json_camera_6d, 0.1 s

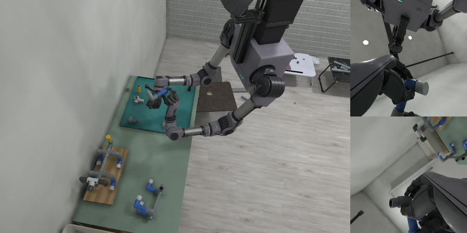R -128 -100 1273, 14 -16 -98, -33 92 -20, 27, tips 15 24 124, 22 65 125, 5 67 125, -12 43 55, -28 40 51. L -49 -139 1290, -53 -85 -2, -71 43 56, 27, tips 11 -26 123, 22 -66 126, 5 -69 127, -12 -43 56, -28 -40 51. Base. Camera 1428, 3 -57 -82
{"right": {"position": [-0.128, -0.100, 1.273], "rotation": [-0.932, -0.354, -0.075, -0.334, 0.921, -0.197], "gripper": 0.027, "thumb": [0.015, 0.024, 0.124], "index": [0.022, 0.065, 0.125], "middle": [0.005, 0.067, 0.125], "ring": [-0.012, 0.043, 0.055], "little": [-0.028, 0.040, 0.051]}, "left": {"position": [-0.049, -0.139, 1.290], "rotation": [0.467, -0.312, 0.827, -0.707, 0.430, 0.561], "gripper": 0.027, "thumb": [0.011, -0.026, 0.123], "index": [0.022, -0.066, 0.126], "middle": [0.005, -0.069, 0.127], "ring": [-0.012, -0.043, 0.056], "little": [-0.028, -0.040, 0.051]}, "base": [0.000, 0.000, 0.000]}

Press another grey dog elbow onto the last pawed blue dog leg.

{"right": {"position": [-0.128, -0.100, 1.273], "rotation": [-0.932, -0.354, -0.075, -0.334, 0.922, -0.197], "gripper": 0.013, "thumb": [0.017, 0.044, 0.119], "index": [0.021, 0.055, 0.123], "middle": [0.005, 0.058, 0.122], "ring": [-0.012, 0.043, 0.056], "little": [-0.027, 0.040, 0.051]}, "left": {"position": [-0.049, -0.138, 1.289], "rotation": [0.466, -0.313, 0.827, -0.707, 0.430, 0.561], "gripper": 0.012, "thumb": [0.014, -0.044, 0.118], "index": [0.022, -0.059, 0.124], "middle": [0.005, -0.059, 0.124], "ring": [-0.012, -0.043, 0.056], "little": [-0.028, -0.040, 0.051]}, "base": [0.000, 0.000, 0.000]}
